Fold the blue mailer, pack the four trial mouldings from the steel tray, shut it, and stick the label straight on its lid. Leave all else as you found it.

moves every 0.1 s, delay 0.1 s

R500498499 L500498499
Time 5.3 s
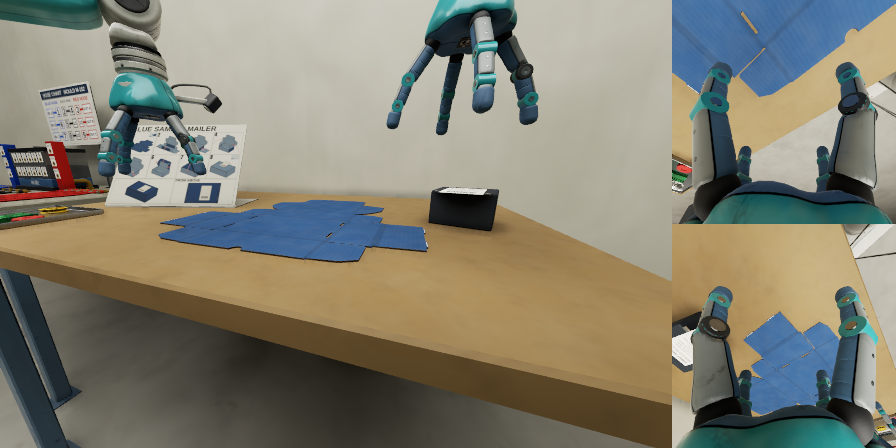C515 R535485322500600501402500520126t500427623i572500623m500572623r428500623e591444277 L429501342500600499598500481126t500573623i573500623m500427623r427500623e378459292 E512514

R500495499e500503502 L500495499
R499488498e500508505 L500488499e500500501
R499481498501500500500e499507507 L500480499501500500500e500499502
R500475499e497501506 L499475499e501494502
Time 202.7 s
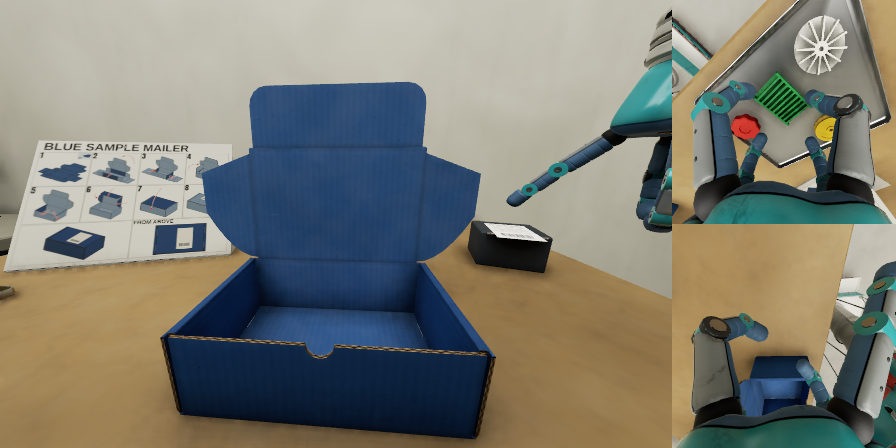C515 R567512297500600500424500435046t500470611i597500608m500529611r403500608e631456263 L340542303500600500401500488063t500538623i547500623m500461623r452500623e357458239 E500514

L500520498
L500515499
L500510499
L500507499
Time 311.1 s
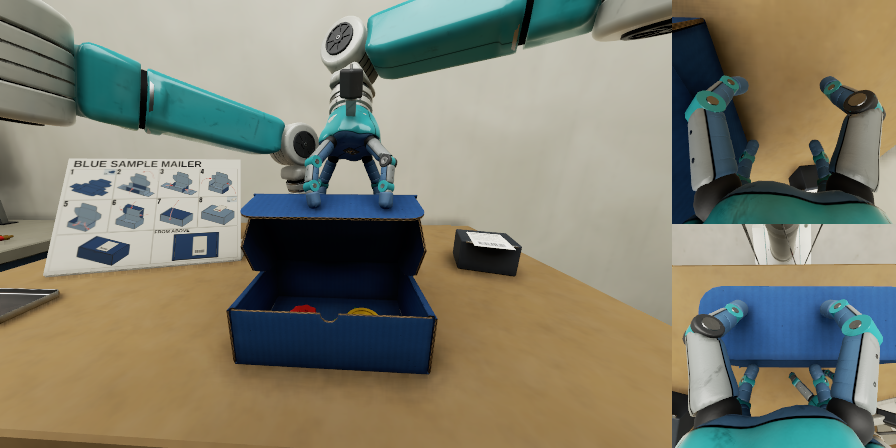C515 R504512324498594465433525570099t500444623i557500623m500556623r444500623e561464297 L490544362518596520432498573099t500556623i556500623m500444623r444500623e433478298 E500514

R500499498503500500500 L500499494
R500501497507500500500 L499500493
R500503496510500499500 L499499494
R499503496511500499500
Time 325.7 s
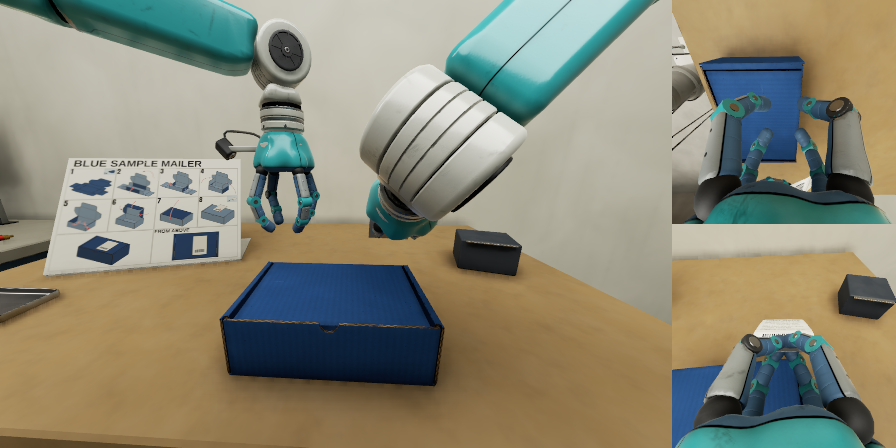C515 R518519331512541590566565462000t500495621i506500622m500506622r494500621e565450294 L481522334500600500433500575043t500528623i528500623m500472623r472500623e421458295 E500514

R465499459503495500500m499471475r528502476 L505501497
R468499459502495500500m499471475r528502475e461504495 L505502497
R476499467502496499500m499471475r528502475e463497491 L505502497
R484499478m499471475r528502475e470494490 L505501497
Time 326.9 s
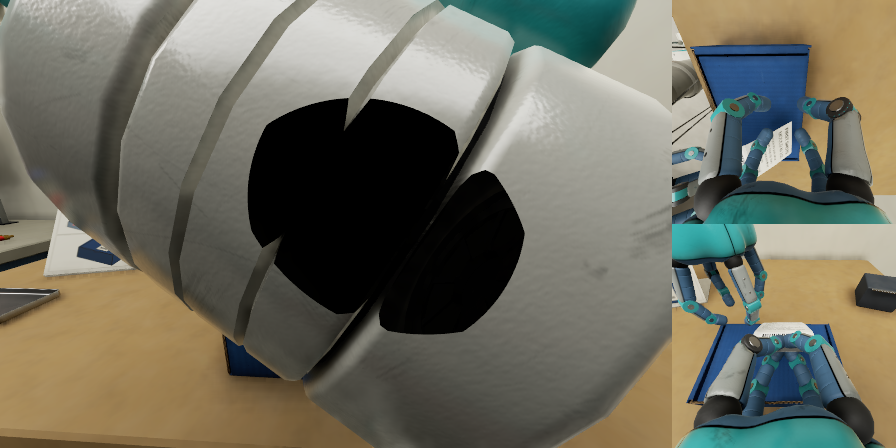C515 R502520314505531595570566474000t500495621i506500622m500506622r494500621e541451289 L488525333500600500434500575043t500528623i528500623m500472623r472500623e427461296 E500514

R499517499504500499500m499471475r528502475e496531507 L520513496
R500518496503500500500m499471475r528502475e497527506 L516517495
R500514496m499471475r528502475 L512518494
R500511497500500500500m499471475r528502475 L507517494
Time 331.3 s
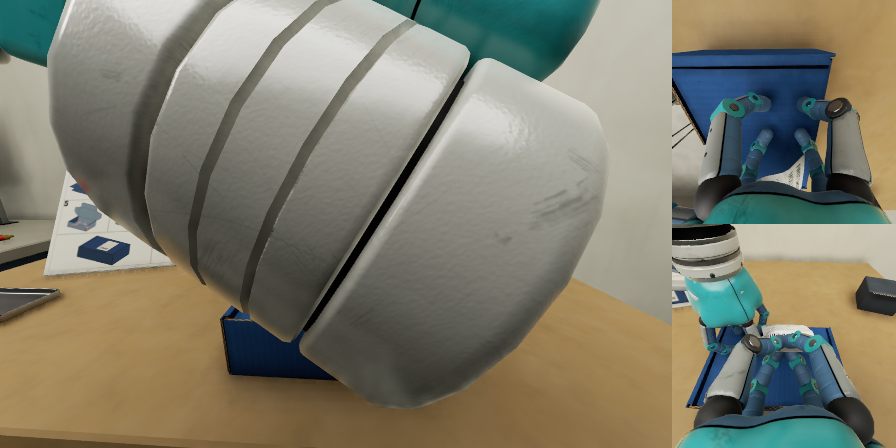C515 R502519314505534594570565472000t500494621i506500622m500506622r494500621e542448289 L484539331500600500433500575043t500528623i528500623m500472623r472500623e423467297 E500514

Rm499471475r528504476 L493495499
Rm499471475r528504476 L486490500
Rm499471475r528504476 L481486500t500499500r501500500
Rm499471475r528504476 L483484501
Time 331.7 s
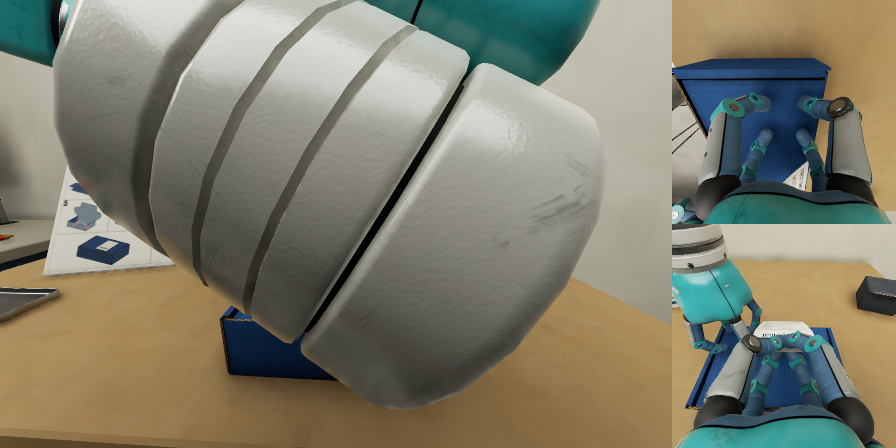C515 R502519314505534594570565472000t500494621i506500622m500506622r494500621e542448289 L479536331500600500433500575044t500529623i528500623m500472623r470500624e418465296 E500514

Rm499471475r528504476 L488484500
Rm499471474r528504475 L494489500
Rm499471474r528504475
Rm499471474r528504475
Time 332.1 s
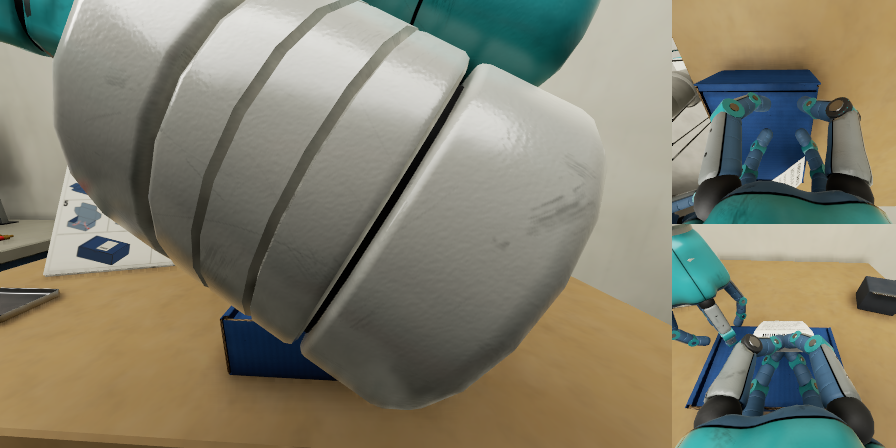C515 R502519314505534594570565472000t500494621i506500622m500506622r494500621e542448289 L476532331500600499433500575043t500528623i528500623m500472623r471500624e415463295 E500514

Rm499471474r528504475
R500500499m499471474r528505475
R500507498500501500500m499471474r528505475
R501514498m499470474r528505475e497518505
R501515498m499470474r528505475e499519506
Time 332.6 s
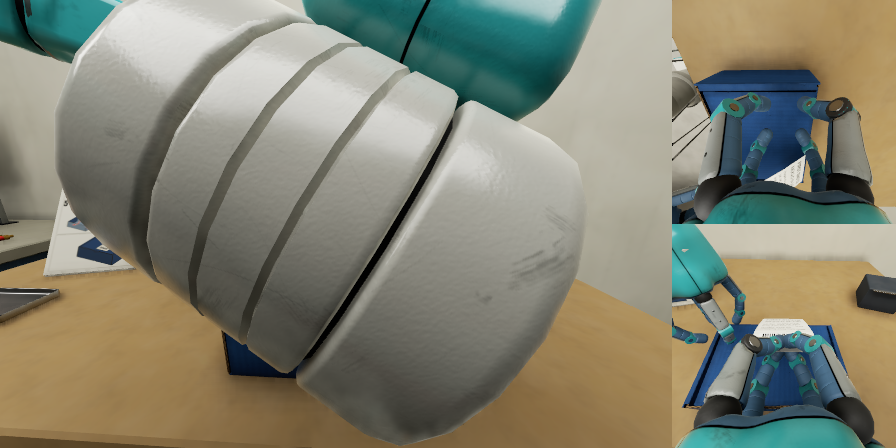C515 R502523314506534594570565471000t500494621i506500622m500506622r494500621e541452290 L476532331500600500433500575043t500528623i528500623m500472623r471500624e415463295 E500514

R501513499m499470474r528505475 L501498499
R500511498m499470474r528505475 L505494500
R500508498m499470474r528505475 L510489501
R500506497499500500500m499470474r528505475 L517489500
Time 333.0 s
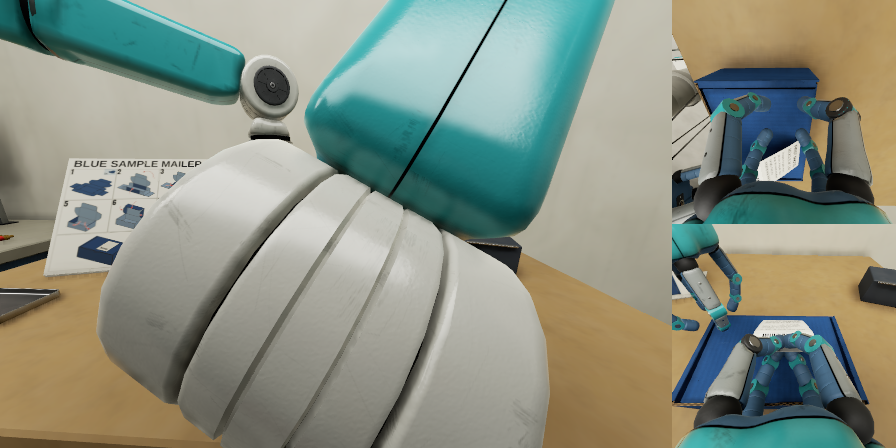C515 R502528314506534594570565471000t500494621i506500622m500506622r494500621e540457291 L478530332500600499433500574043t500528623i528500623m500472623r471500624e417462296 E500514

R500505497m499470474r528505475 L522492498
R500504497498500500500m499470474r528505475 L523495498e521498502
R500502498498500500500m499470474r528505475 L521498498e519498501
R500500498m499470474r528505476 L513499498
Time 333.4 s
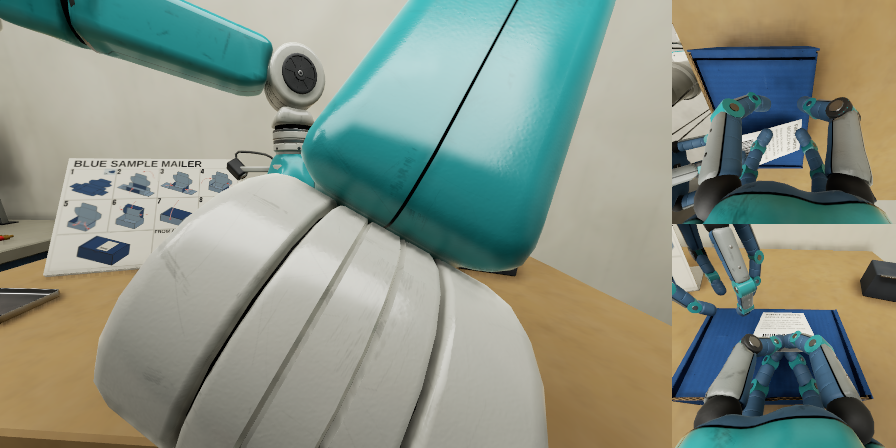C515 R502530313506537593570564470000t500494621i506500622m500506622r494500621e540458291 L488528331500600499433500575043t500528623i528500623m500472623r471500624e425461296 E500514

R500499499499500500500m499470474r528505476 L505499498
R499499499m499470474r528505476
Rm499470474r528505476
Rm499470474r528505476 L502499499
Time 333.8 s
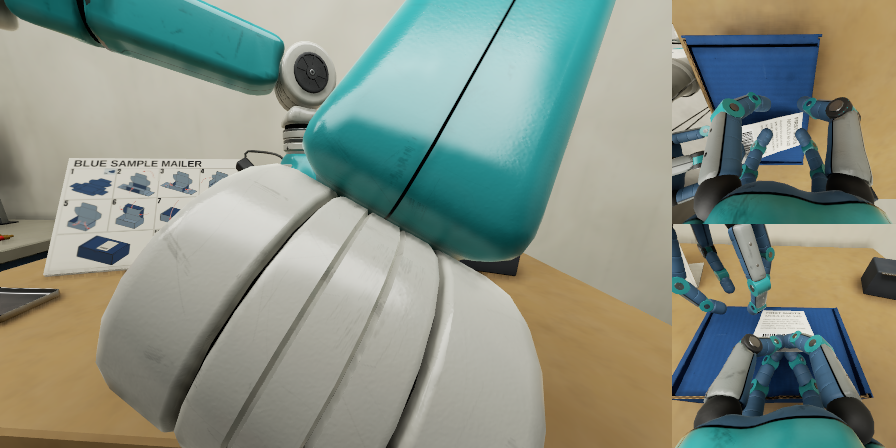C515 R502530313506538592570564469000t500494621i506500622m500506622r494500621e540458291 L488528331500600499433500574043t500528623i528500623m500472623r471500624e427461297 E500514

Rm499470474r528505476 L510503499
Rm499470474r529505476 L519507498
Rm499470474r529505476 L519511498
R501500500m498471474r528505475 L512512498
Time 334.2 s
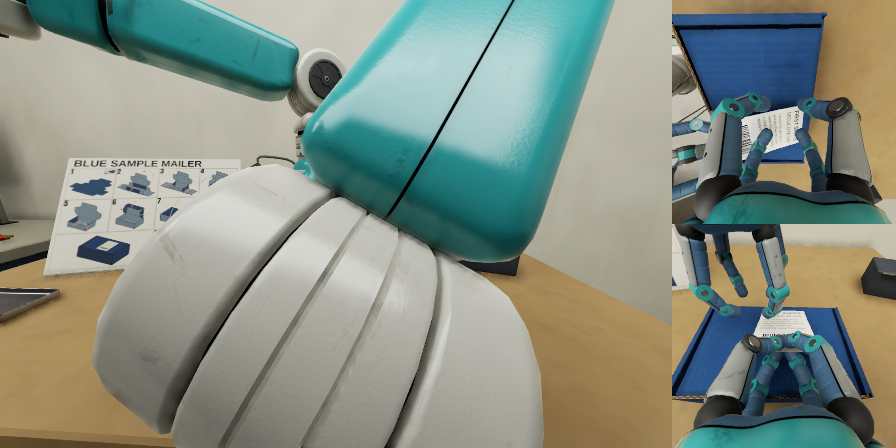C515 R502531313506538592570564469000t500494621i506500622m500506622r494500621e540458291 L495532331500600499433500575043t500528623i528500623m500472623r471500624e432464297 E500514

R500500501m498471474r528506475 L505512499
R500500502499500500500m498471474r528506475 L502512499501500500500
R500500502498500500500m498470474r528506475 L501511499
R500500501497500500500m498470474r528506475 L500510499
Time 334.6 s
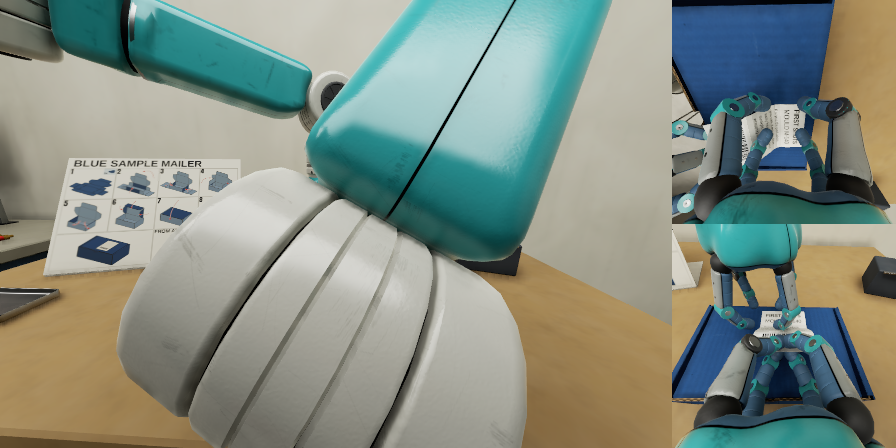C515 R502531314506539592570564468000t500494621i506500622m500506622r494500621e541458291 L496537331500600500433500575042t500528623i528500623m500473622r471500624e434467298 E500514

Rt499520485i468499470m499468469r531505471 L499510499m500498501
R500499503t499523482i466500465m499465464r534505466 L498510499m500496502
Rt499525479i463500460m499463459r536504461 L498508499m500493503
Rt499525479m499463460r536504462 Lm500491504
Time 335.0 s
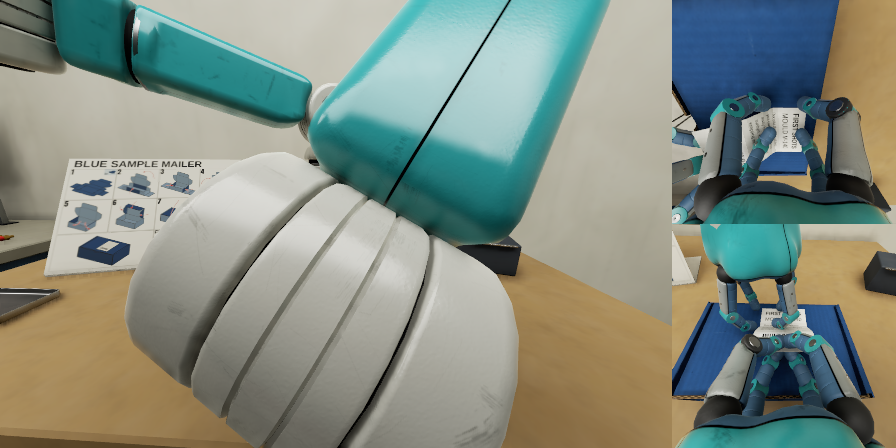C515 R502531314506541591570563467000t500495621i506500622m500506622r494500621e542458292 L496539332501600500433500574036t500528623i528500623m500479620r471500623e434469298 E500514

Rt499525479m499464461r536504462 Lm500489505
Rt499525479m499464461r536504462 Lm500487505
Rt499524479m499464461r536504462 Lm500486506r501500500
Rt499524479i463500459m499464461r536504462 Lm500484506
Rt499519486i469500472m499470473r530502474 Lm500483506
Rt500507496i487500492m499488493r512502493 L499506497m500482505
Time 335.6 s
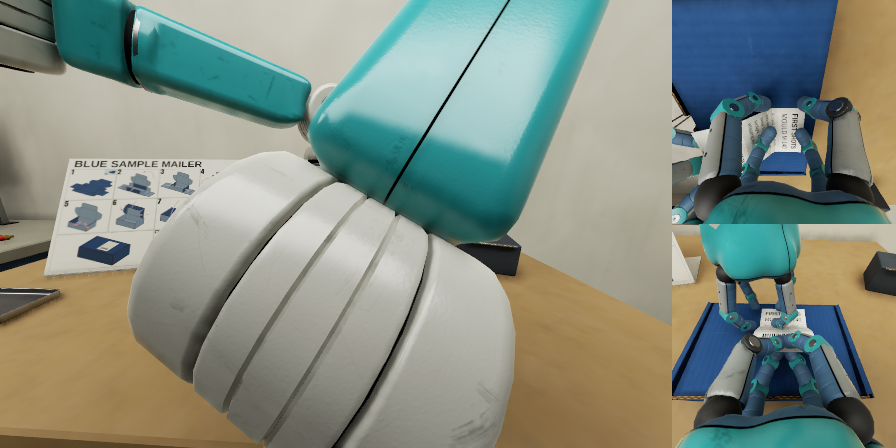C515 R502531314506541591570563467000t500495621i506500622m500506622r494500621e542458292 L496539332501600500433500574037t500528623i528500623m500478621r472500623e434469298 E500514

Rt500499500i501500500m500501500r499500500 Lm500481505
Rt500498500i502500500m500502500r498500500 Lm500479505
Rt500497500i503500500m500503500r497500500 Lm500478505
Rt500497499i503500499m500504500r497500499 Lm500478504r499500500
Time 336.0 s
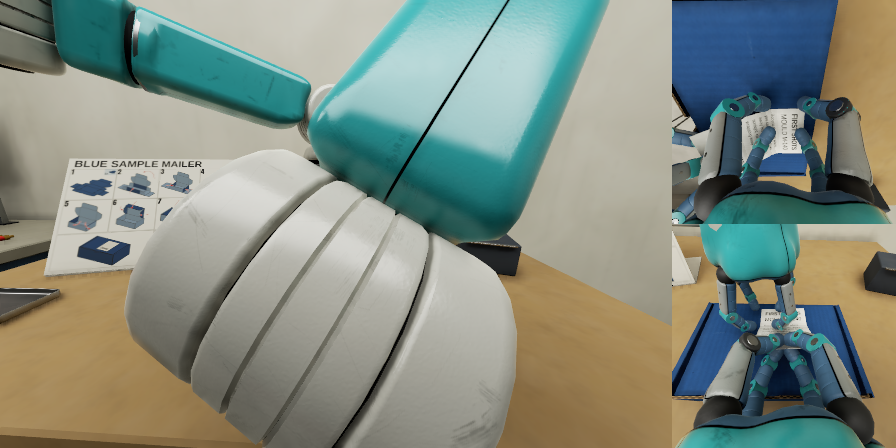C515 R502531314506541591570563467004t500491622i510500623m500508622r491500622e542458292 L496539332501600500433500574038t500528623i528500623m500477622r472500623e434469298 E500514

Rt500492500i508500500m500510501r491500501 Lm500477504
Rt500490500i509500500m500511501r490500501 Lm500476504
Rt500490501i509500500m500508501r489500502 Lm500476504
Rt500495501m500503501r492500501
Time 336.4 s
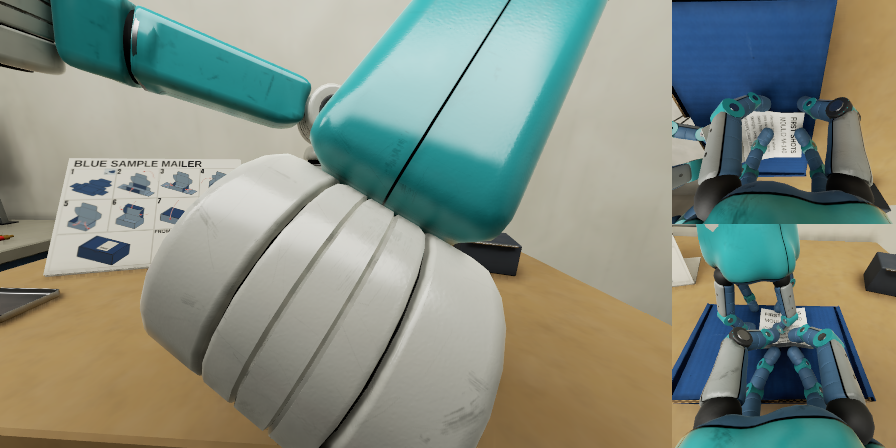C515 R502531315506541591570563467023t500481622i518500622m500518623r482500623e542458292 L496539332501600500433500574047t500528623i528500623m500468624r473500623e434469298 E500514

Rt500500501i501500501r497500501
Rt500503500i499500501r501500500 Lm500487502
Rr503500500 Lm500489502
Ri498500500 Lm500490502
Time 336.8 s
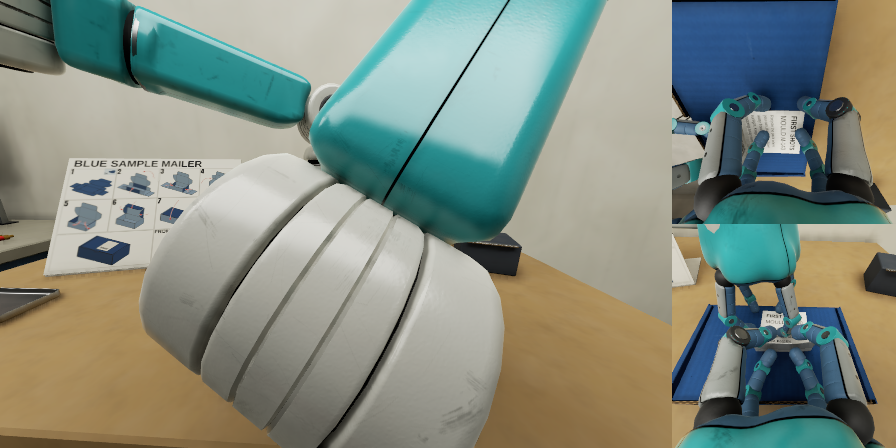C515 R502531315506541591570563467023t500481623i519500623m500518624r480500623e542458292 L496539332501600500433501574050t500528623i528500623m500465624r472500623e434469298 E500514

Rr502500500 Lm500492502
Lm500493501
Lm500494501
Lm500495501
Lm500497501
Lm500498501
R500499499 Lm500499501
R500498495499500500500 Lm500500501
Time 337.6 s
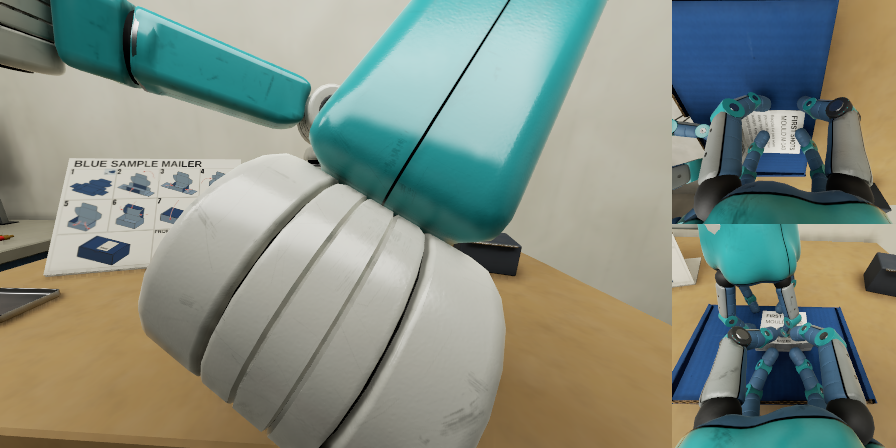C515 R502531314506541591570563467023t500482623i518500623m500518624r482500623e542458292 L496539331501600500433501574049t500528623i528500623m500466624r472500623e434469298 E500514

R500498491497499500500 Lm500501501
R500497490497499501500 Lm500502501r499500501
R500497490497499501500 Lm500503501
R499498490496499500500 Lm500504501
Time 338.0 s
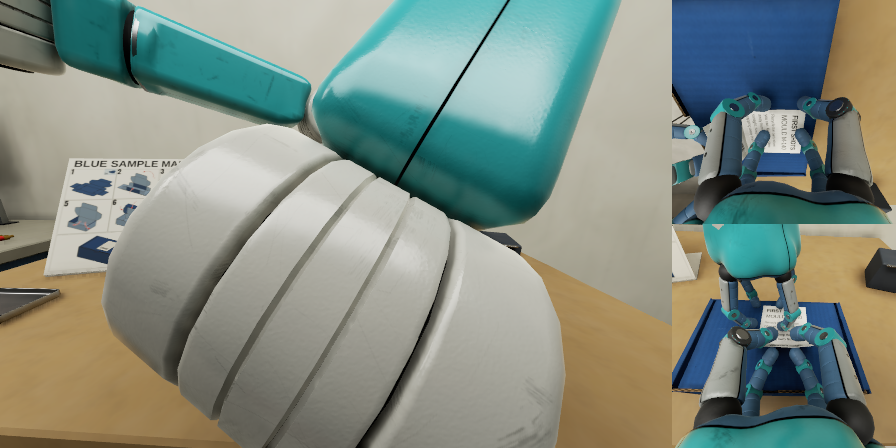C515 R502531311505544590570562466023t500482623i518500623m500518624r482500623e543457292 L496539331501600500433501574048t500528623i528500623m500467624r472500623e434469298 E500514

R499498490496499500500 Lm500505500
R499498489496499500500 Lm500505500
R503497490496499500500 Lm500506500r498500501
R523496495492499500500
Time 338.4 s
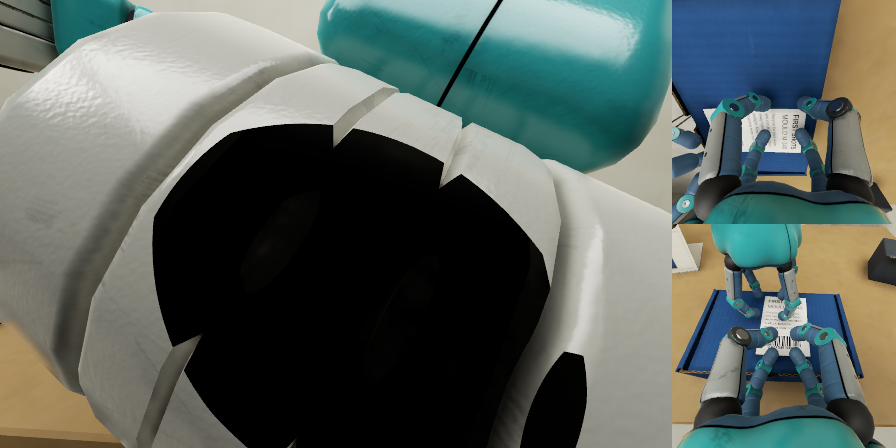C515 R501530306504549587571560463023t500482623i518500623m500518624r482500623e544456292 L496539331501600500433501574047t500528623i528500623m500468624r472500623e434469298 E500514

R544494501487500501500 Lm500507499
R553491508487500501500 Lm500507499
R552490514490500500500 Lm500508499
R550489518492500500500 Lm500506499
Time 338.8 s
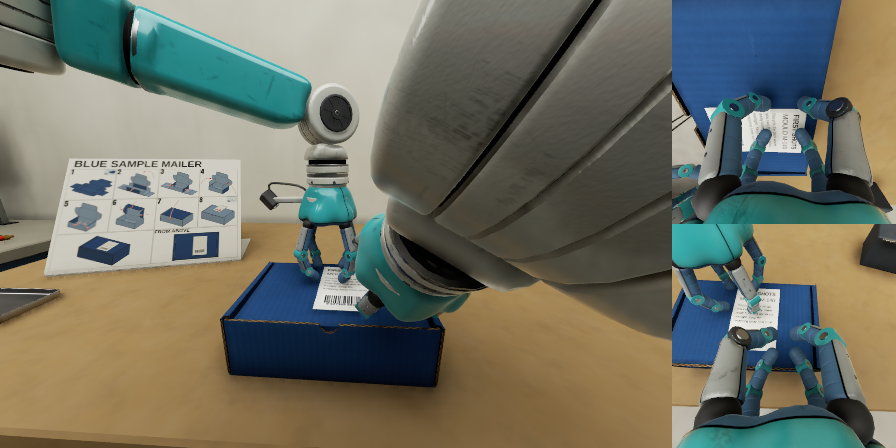C515 R519528308502562578571554454023t500482623i518500623m500518624r482500623e569446293 L496539331501600500433501575044t500528623i528500623m500472624r473500623e434469298 E500514

R550489519493500501500 Lm500504499
R550488520493500500500 Lr497500501
R547489519494500500500 Lm500500499
R529493512 Lm500497500
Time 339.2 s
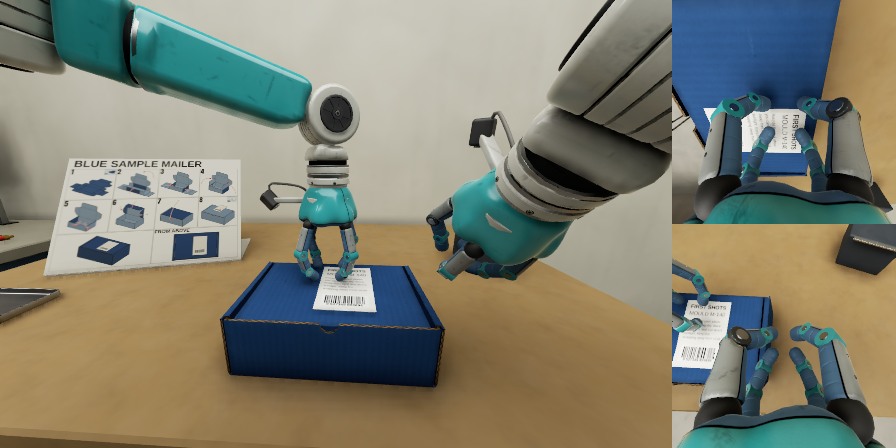C515 R543523317502571570570549449023t500482623i518500623m500518624r482500623e598439283 L496539331501600501434500575039t500528623i528500623m500476623r472500623e434469298 E500514

R510497504499501500500 Lm500496500
hold
R499499500500500500500 Lr497500502
R500499500 Lr496500502
